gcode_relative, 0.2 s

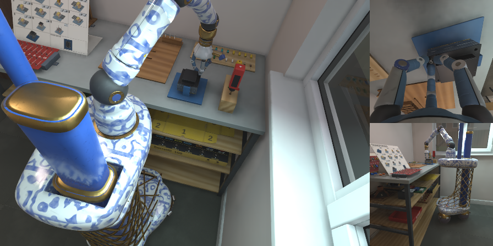R 491 -235 949, 0 0 -100, -71 71 0, 12, tips 0 -15 147, 12 7 147, -12 7 146. Base. Camera -395 -291 1628, 62 6 -78, 22 -97 10

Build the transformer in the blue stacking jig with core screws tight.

G91 G1 X-3.2 Y1.8 Z-0.3 A0.0 B0.0 C0.0 S13.5
